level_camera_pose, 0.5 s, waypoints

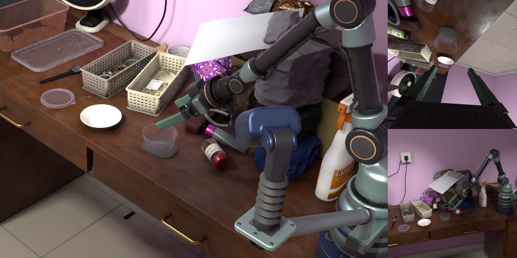R 5 836 1249, -61 67 43, -46 14 -88, 80. Camera 1737, 4 57 82, 100 -7 0
R501709562439567543454514412080

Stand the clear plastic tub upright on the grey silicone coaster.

done
